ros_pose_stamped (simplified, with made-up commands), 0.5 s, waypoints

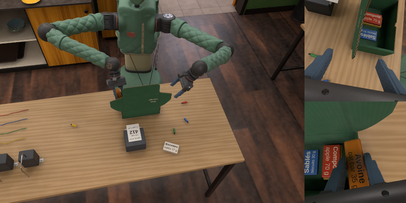R 830 -78 136, 54 19 -82, 36 -93 3, 33. L 845 255 237, 11 -58 -81, -98 -20 0, 80. Base. Camera 1783 81 1423, -58 3 -81, 0 100 4
right_pose: {position: {x: 0.8300, y: -0.0783, z: 0.1365}, orientation: {x: -0.937, y: -0.180, z: -0.297, w: 0.043}}
right_gripper: {position: 0.0328}
left_pose: {position: {x: 0.8448, y: 0.2546, z: 0.2370}, orientation: {x: 0.736, y: -0.603, z: 0.238, w: 0.196}}
left_gripper: {position: 0.0800}
base: {forward: 0.0000, left: 0.0000, turn_left: 0.000}

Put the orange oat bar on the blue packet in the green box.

right_pose: {position: {x: 0.7915, y: 0.0621, z: 0.1295}, orientation: {x: -0.955, y: -0.105, z: -0.276, w: 0.030}}
right_gripper: {position: 0.0302}
left_pose: {position: {x: 0.8442, y: 0.2548, z: 0.2365}, orientation: {x: 0.735, y: -0.603, z: 0.240, w: 0.195}}
left_gripper: {position: 0.0710}
